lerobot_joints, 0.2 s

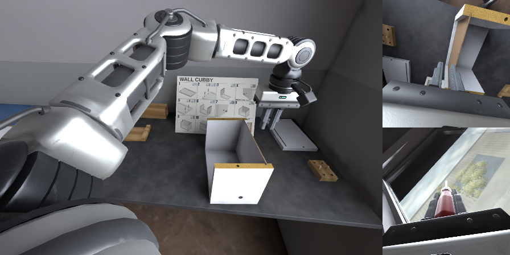R joints -15 7 0 112 52 89 146, 270 -396 1044, -4 -71 70, -46 -61 -65, 27. L joints 113 26 -117 70 113 -82 81, 549 181 1041, 3 3 -100, -68 73 0, 16. Torso joints 421. Base. Head 46 35. Camera 99 63 1311, 57 58 -58, 71 -70 0
{"right_j1.pos": -15.4, "right_j2.pos": 7.3, "right_j3.pos": 0.0, "right_j4.pos": 112.2, "right_j5.pos": 52.2, "right_j6.pos": 89.5, "right_j7.pos": 146.1, "right_grip.pos": 24, "left_j1.pos": 113.4, "left_j2.pos": 25.8, "left_j3.pos": -116.9, "left_j4.pos": 70.2, "left_j5.pos": 112.9, "left_j6.pos": -82.3, "left_j7.pos": 80.9, "left_grip.pos": 15, "t1.pos": 421.0, "forward.pos": 0.0, "left.pos": 0.0, "turn_left.pos": 0.0, "pan.pos": 45.6, "tilt.pos": 35.3}

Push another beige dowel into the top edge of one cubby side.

{"right_j1.pos": -15.5, "right_j2.pos": 7.4, "right_j3.pos": 0.1, "right_j4.pos": 112.1, "right_j5.pos": 52.3, "right_j6.pos": 89.5, "right_j7.pos": 146.3, "right_grip.pos": 15, "left_j1.pos": 113.4, "left_j2.pos": 25.6, "left_j3.pos": -116.9, "left_j4.pos": 70.1, "left_j5.pos": 112.9, "left_j6.pos": -82.4, "left_j7.pos": 81.1, "left_grip.pos": 15, "t1.pos": 421.0, "forward.pos": 29.0, "left.pos": -1.3, "turn_left.pos": -4.8, "pan.pos": 45.5, "tilt.pos": 35.3}
